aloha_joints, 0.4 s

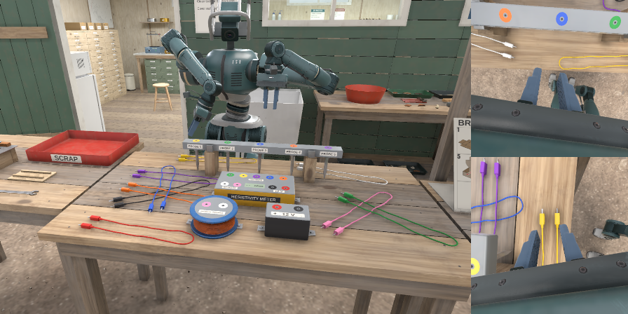R joints 121 -9 -132 87 -68 75 142, 463 -31 127, 21 -43 -88, -90 -44 1, 33. L joints 80 62 -52 114 -91 112 48, 422 301 254, 17 0 -98, 0 -100 0, 26. Torso joints 418. Base. Camera 1563 541 539, -87 -29 -40, -32 95 0
[1.389, 1.087, -0.912, 1.990, -1.588, 1.947, 0.841, 0.24, 2.115, -0.156, -2.300, 1.519, -1.191, 1.302, 2.480, 0.30, 0.418, 0.000, 0.000, 0.000]

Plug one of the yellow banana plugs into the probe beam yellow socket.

[1.390, 1.086, -0.912, 1.989, -1.586, 1.949, 0.842, 0.24, 1.763, -0.392, -2.359, 1.206, -1.542, 1.651, 2.596, 0.30, 0.418, 0.000, 0.000, 0.000]
